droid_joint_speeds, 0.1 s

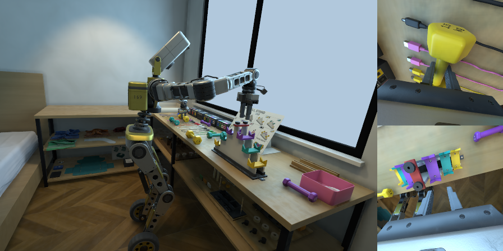R joints 104 63 -87 85 -85 106 15, 460 -391 293, 0 0 -100, 14 -99 0, 35. L joints 80 68 -120 44 -80 45 -98, 418 706 27, 14 34 -93, -97 -16 -21, 25. Torso joints 410. Base. Camera -77 -1226 471, 27 93 -25, 96 -26 8

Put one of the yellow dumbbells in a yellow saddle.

[0.00, 0.05, 0.00, 0.02, 0.00, -0.01, -0.02, 0.69, 0.45, 0.27, -0.07, 0.45, -0.42, 0.22, 0.25, 1.00, 0.001, 0.000, 0.000, 0.00]
